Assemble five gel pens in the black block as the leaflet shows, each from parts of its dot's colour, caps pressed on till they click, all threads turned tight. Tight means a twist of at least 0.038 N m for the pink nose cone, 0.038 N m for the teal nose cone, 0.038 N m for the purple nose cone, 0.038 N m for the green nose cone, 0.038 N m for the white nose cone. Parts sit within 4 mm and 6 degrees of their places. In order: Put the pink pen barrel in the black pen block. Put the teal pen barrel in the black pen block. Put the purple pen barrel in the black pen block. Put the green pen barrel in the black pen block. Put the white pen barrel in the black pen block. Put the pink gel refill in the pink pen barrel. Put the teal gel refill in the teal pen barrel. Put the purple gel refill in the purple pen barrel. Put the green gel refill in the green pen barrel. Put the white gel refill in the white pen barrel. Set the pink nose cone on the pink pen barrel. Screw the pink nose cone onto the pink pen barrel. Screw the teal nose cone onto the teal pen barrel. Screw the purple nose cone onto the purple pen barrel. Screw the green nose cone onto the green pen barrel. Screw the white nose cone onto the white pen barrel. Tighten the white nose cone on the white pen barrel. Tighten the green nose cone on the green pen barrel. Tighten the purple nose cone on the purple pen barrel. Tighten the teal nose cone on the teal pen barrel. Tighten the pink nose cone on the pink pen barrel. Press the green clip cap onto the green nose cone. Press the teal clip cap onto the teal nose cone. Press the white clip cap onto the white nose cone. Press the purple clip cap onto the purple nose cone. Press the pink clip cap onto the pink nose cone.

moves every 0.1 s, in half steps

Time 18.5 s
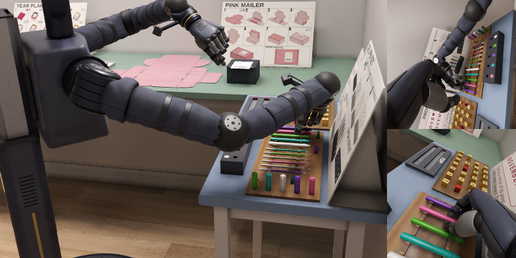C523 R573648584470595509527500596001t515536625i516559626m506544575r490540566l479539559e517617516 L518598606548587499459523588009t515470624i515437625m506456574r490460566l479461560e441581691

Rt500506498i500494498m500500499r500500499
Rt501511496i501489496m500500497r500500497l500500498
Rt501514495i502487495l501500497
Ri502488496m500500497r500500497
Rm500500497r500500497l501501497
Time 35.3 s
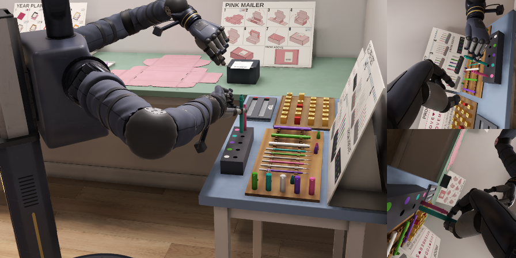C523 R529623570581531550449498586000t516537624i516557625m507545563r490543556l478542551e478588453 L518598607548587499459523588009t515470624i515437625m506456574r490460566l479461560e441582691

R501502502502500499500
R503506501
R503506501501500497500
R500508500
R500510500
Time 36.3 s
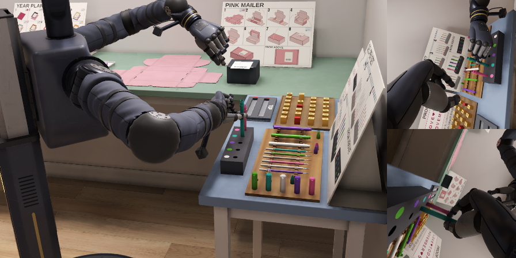C523 R530627571582529550449498586000t516537624i516557625m507545563r490543556l478542551e479590454 L518598607548587499459523588009t515470624i515437625m506456574r490460566l479461560e441582691

hold
hold
R497500499
hold
hold
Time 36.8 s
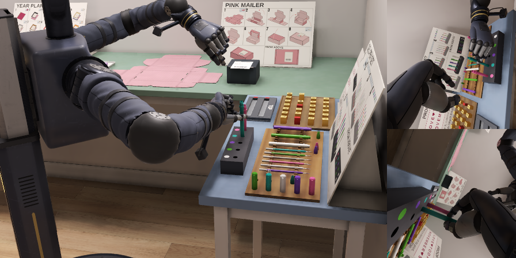C523 R530628571582529550448498586000t516537624i516557625m507545563r490543556l478542551e479591454 L518598607548587499459523588009t515470624i515437625m506456574r490460566l479461560e441582691

R500508500
R502518499
R502524499t502514495i502488495
R500528500
R497522499
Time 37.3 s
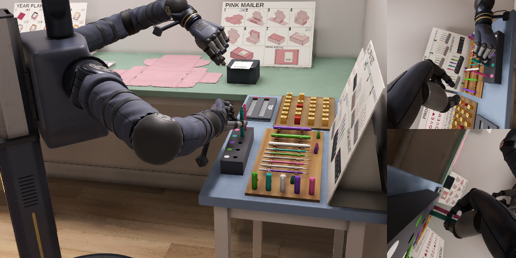C523 R530634571582529550449498586000t516537624i516557625m507545563r490543556l478542551e480592455 L518598607548587499459523588009t515470624i515437625m506456574r490460566l479461560e441582691

R499516498t501510497i501491497
Rt500503499i500497499
R499502503t500499500i500501500
Rt500498500i500502500
Rt500497500i500503500
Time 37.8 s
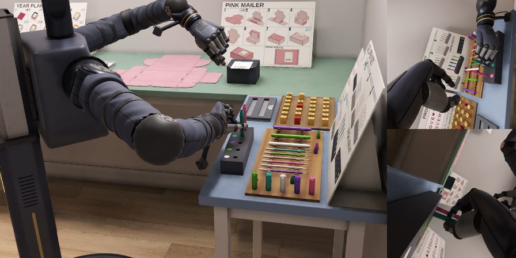C523 R530635571582529550448498586002t515535624i516559625m507545563r490543556l478542551e481592455 L518598607548587499459523588009t515470624i515437625m506456574r490460566l479461560e441582691

hold
Ri500501500
Rt500498500m500499505r500498503l500499504
Ri499501500m500499504r501497504l500499503
Rm499499508r500498506l501498506
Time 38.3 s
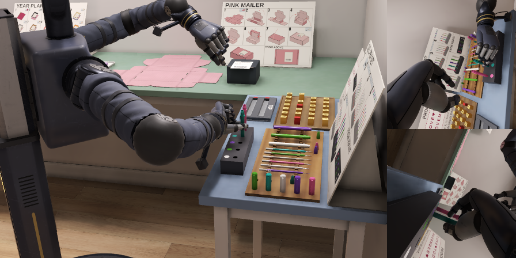C523 R530635571582529550448498586005t515532624i516561625m507544567r490540559l478541554e481592455 L518598607548587499459523588009t515470624i515437625m506456574r490460566l479461560e441582691

Rm499500504l500500503
Ri500501500m500501504r500500503l500500503
Rm500500502r500500502l500500502
Rm500500502r500500502
Rm500500502r500500502
Rm500500502r500500502l501500501
R500500500m500500502
hold
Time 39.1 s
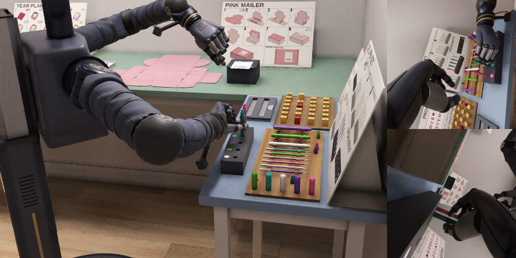C523 R530635571582529550448498586006t515532624i516562625m506544574r490540566l479540559e481592455 L518598607548587499459523588009t515470624i515437625m506456574r490460566l479461560e441582691

Rl500499501
hold
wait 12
R497498499499502504500e497498499
R490494497493508515500e492494496
R483486493487512524500e492488494
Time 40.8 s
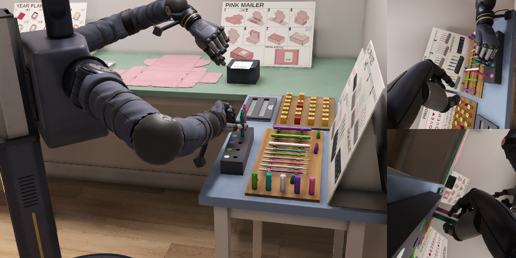C523 R529634570582533547451497587006t515532624i516562625m506544574r490540566l478539559e481592455 L518598607548587499459523588009t515470624i515437625m506456574r490460566l479461560e441582691

R473470488481516532500
R465456485478520539500
R468440488474520547500
R477428495472518554500
R493428509472514559500
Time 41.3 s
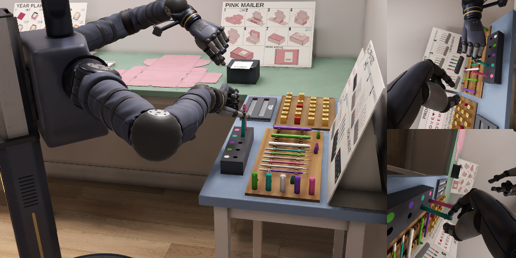C523 R531624568580553528469496595007t515532624i515564625m506544574r490540566l478539559e480590455 L517598607548587499459523588009t515470624i515437625m506456574r490460566l479461560e441581691

R512434521474512560500i500498500
R533448533481512555500
R553472537489514542500
R564492533492516532500 L500500500
R564502531494516532500
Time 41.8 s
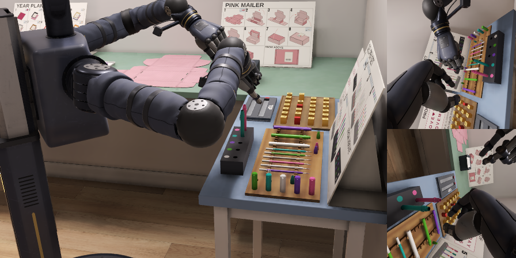C523 R543617575553584511482499598006t515532624i516562625m506544574r490540566l478539560e500591471 L518598607548587499459523588009t515470624i515437625m506456574r490460566l479461560e441581691

R564508531496516531500
R562514533496516531500
R560520532496516531500 L501500502
R559524528498516530500
R558528527500516530500
